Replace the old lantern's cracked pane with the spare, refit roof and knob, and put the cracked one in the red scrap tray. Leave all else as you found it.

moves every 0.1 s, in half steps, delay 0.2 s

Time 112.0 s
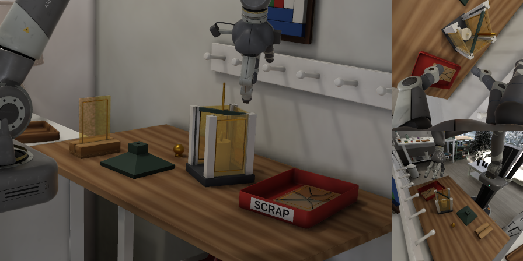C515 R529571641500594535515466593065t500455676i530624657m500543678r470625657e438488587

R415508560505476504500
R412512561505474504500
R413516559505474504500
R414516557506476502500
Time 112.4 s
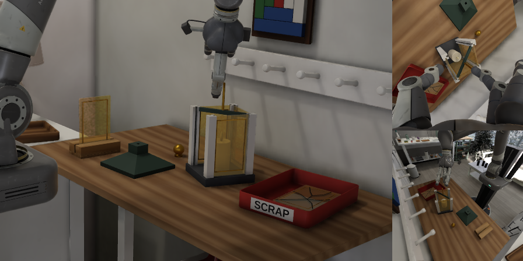C515 R510573654491592537497463593065t500455676i530624657m500543678r470625657e431485585

R414518557506476502500
R413516559508476503500
R415516560509476502500
R416518559509478502500
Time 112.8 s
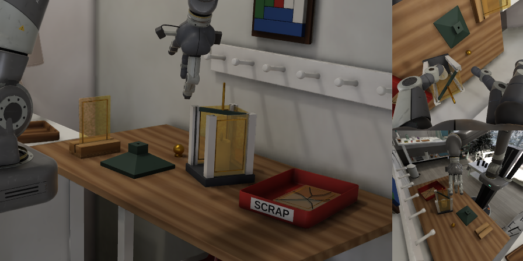C515 R490576668482590539481458589065t500455676i530624657m500543678r470625657e427484585

R413518559509478502500e483500512
R413516559509476502500e483500515
R413516559510476500500
R414516557512478501500
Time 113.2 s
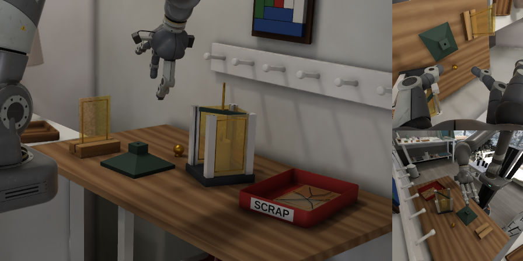C515 R470580681475588541465452581065t500455676i530624657m500543678r470625657e424484587

R414518557512478501500
R414518557512478501500
R413516559512480501500
R417516557510484500500
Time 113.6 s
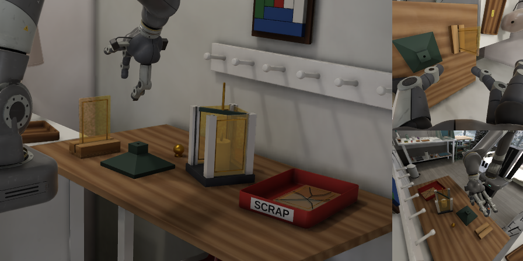C515 R451584694467584543453446570065t500455676i530624657m500543678r470625657e422485591

R425518550507488501500
R435518543504492501500
R454518533
R468518521
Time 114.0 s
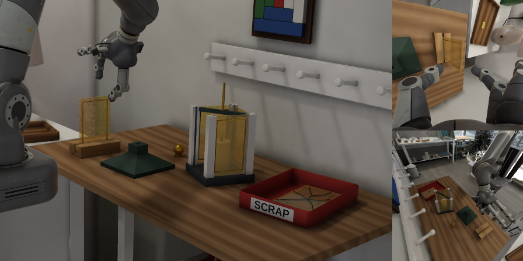C515 R436588704463582543448443563065t500455676i530624657m500543678r470625657e421486596

R485512509
R496506502
hold
hold
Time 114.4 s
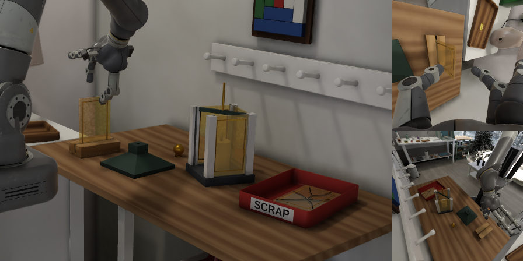C515 R432591707463582544448443563065t500455676i530624657m500543678r470625657e421487598

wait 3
R504512498t500506500m500495500
R507524498503502500500
R507538498m500495500
R505544497500502500500t500507498i500498502m500489498r500498502e504510518
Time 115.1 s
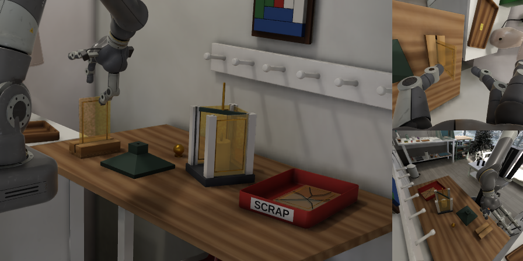C515 R432592707463582544448442563060t500457677i530624657m500541678r470625657e421488599

R503540500t500502499i500501500m500498499r500499500
R498532499m500501500r500500499
R500526497r500501499
R501518498
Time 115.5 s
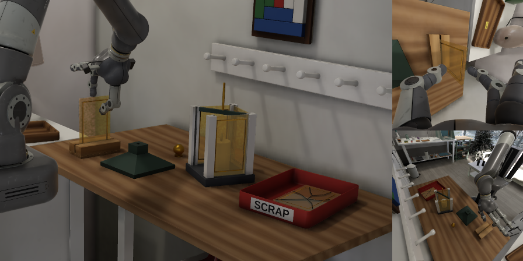C515 R433601707463581545448442563048t500463675i530625657m500534677r470623658e423490602

hold
R500502500
hold
hold
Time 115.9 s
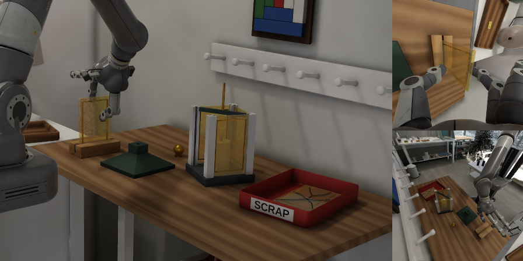C515 R433605707464582545448442563051t500462675i530624658m500536678r470625657e423490603

Rt500515502m500492502
Rt500525494
Rt500527492m500491501
Rt500527490m500489500
Rt500522491m500488499
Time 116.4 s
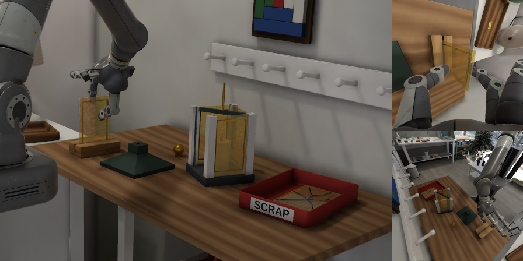C515 R433605707464582545448442563024t500482672i530624658m500529680r470625657e423490603

Rt500520492m500488498
Rt500515494
Rt500516493m500491498
Rt500516494m500486497
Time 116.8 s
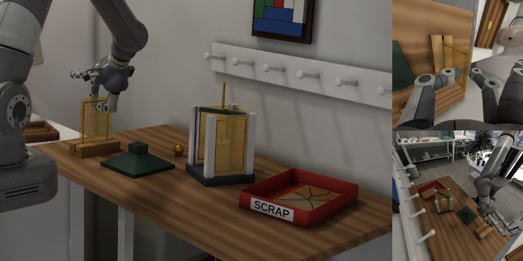C515 R433605707464582545448442563000t500502665i530624658m500521679r470625657e423490603

Rt500516494m500485496
Rt500517492m500483494
Rt500516491m500482494
R500498500t500513489
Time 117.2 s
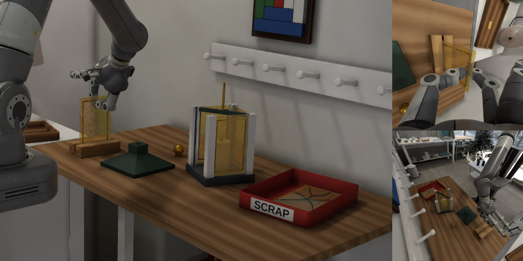C515 R433605707464582545448442563000t500509666i530624658m500525681r470625657e423490603

R500492500
R500484500
R500472500
R501460498
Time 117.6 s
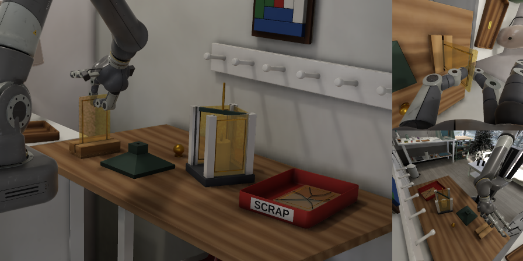C515 R433603707464582545448442563000t500511665i530624658m500527681r470625657e423490603

R511450493500502500500
R522446484497508500500
R535452474490518500500
R542462469486526499500
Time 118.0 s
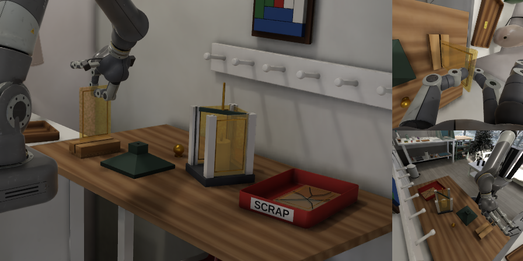C515 R435594706465582545449442564000t500512664i530624658m500527681r470625657e421487597

R543468470486532499500
R541472474486534499500
R539476472487532497500
R539476472488532496500
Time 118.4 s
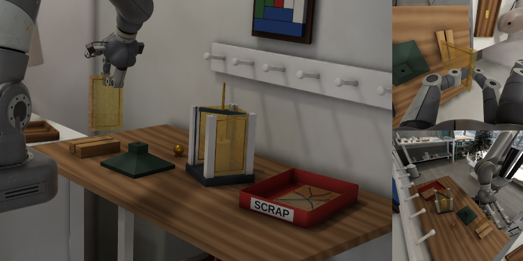C515 R444586699475586544465450579000t500512664i530624658m500527681r470625657e417484591

R541476474488534496500
R539476472490534497500
R539476472491536495500
R539476472491536495500
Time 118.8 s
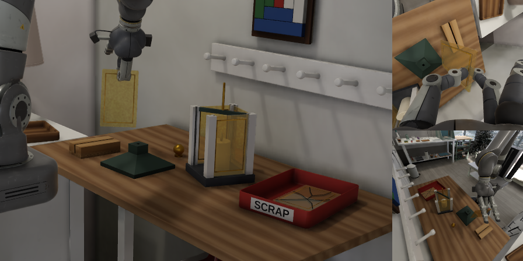C515 R454581693487591541486458590000t500512664i530624658m500527681r470625657e414482586

R539476472494534495500
R541476474497534495500
R539476472497536495500
R538476471497536495500
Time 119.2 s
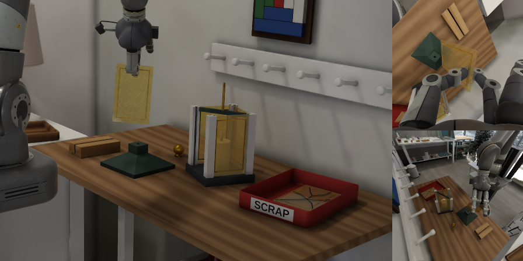C515 R464575686503593537513463592000t500512664i530624658m500527681r470625657e412480581

R538478474498534493500
R541478474499534494500
R539476472502536494500
R539476472503536492500
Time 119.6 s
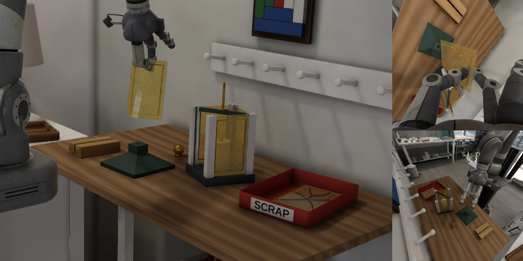C515 R472570681515593534533463587000t500512664i530624658m500527681r470625657e411479577

R538476471503534492500
R539478472503534492500
R541478474506534492500
R538478474506534492500
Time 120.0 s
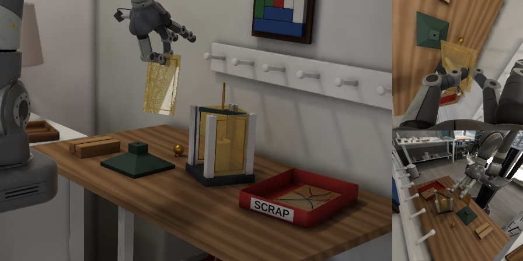C515 R481565674528591531554459574000t500512664i530624658m500527681r470625657e410478572

R539478472506534492500
R539476472509534492500
R539478472510534490500
R541478471510532490500
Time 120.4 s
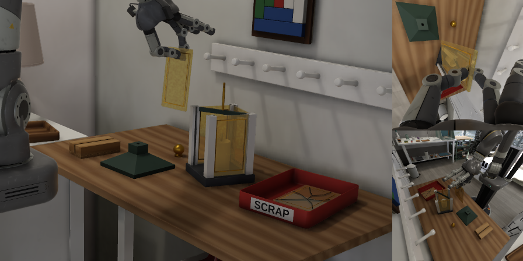C515 R491560668541588526568452555000t500512664i530624658m500527681r470625657e409478569

R545480472509526492500
R546482470508520493500
R537494476507512495500
R524508483
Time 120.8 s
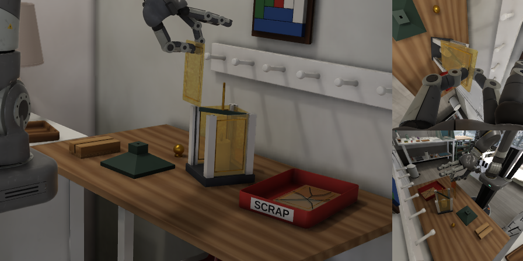C515 R500555662551583522575444534000t500512664i530624658m500527681r470625657e409478567

R511510493
R504506498
R500502500
hold
